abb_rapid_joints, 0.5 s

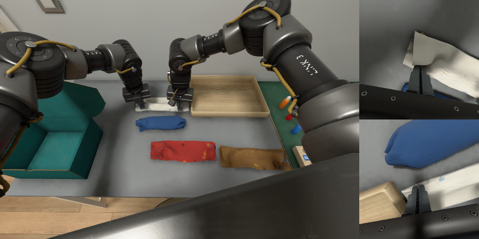R joints 98 11 -123 85 -59 7 8, 571 -132 33, 5 -1 -100, 40 92 1, 2. L joints 94 -4 -123 59 -60 18 -22, 622 47 33, 5 -2 -100, 1 -100 2, 2. Torso joints 709. Base. Head -14 55. Camera 120 -17 594, 56 -14 -82, -24 -97 0
T_ROB_R: MoveAbsJ [97.6,11.0,-122.5,85.3,-59.4,7.0,8.2], vmax, fine, tool0;
T_ROB_R: g_MoveTo 2.5;
T_ROB_L: MoveAbsJ [94.1,-3.9,-123.0,59.5,-60.1,17.9,-21.6], vmax, fine, tool0;
T_ROB_L: g_MoveTo 2.2;
Set_torso [709.2];
Set_base [0.0,0.0,0.0];
Set_head [-13.9,55.1];

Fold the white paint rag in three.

T_ROB_R: MoveAbsJ [97.8,11.7,-122.5,86.2,-59.4,6.6,8.2], vmax, fine, tool0;
T_ROB_R: g_MoveTo 34.5;
T_ROB_L: MoveAbsJ [94.2,-3.2,-122.9,60.4,-60.0,17.4,-21.6], vmax, fine, tool0;
T_ROB_L: g_MoveTo 31.5;
Set_base [0.1,0.0,0.0];
